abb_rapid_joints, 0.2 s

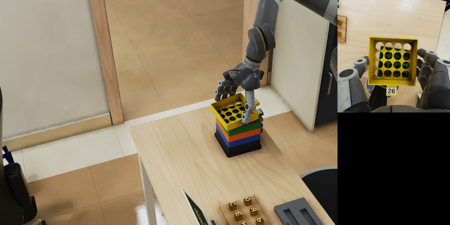R joints 54 78 93 129 110 -89 -9, 542 111 188, 32 10 -94, 39 -92 4, 123, tips 0 -76 177, 30 70 178, 0 70 178, -30 70 178. Torso joints 832. Base. Camera 706 1529 1340, 4 -77 -63, -100 0 -7
MoveAbsJ [54.2,78.5,92.9,129.3,110.0,-89.4,-9.5], vmax, fine, tool0;
g_MoveTo 123.0;
Set_thumb [0.0,-76.3,176.6];
Set_index [30.3,69.6,178.1];
Set_middle [0.0,70.1,178.3];
Set_ring [-30.3,70.0,178.2];
Set_torso [831.9];
Set_base [0.0,0.0,0.0];

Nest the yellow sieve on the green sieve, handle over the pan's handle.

MoveAbsJ [57.3,76.6,92.2,132.4,109.7,-88.9,-4.5], vmax, fine, tool0;
g_MoveTo 108.1;
Set_thumb [0.0,-61.5,178.5];
Set_index [30.3,60.9,179.0];
Set_middle [0.0,61.5,179.2];
Set_ring [-30.3,60.8,179.2];
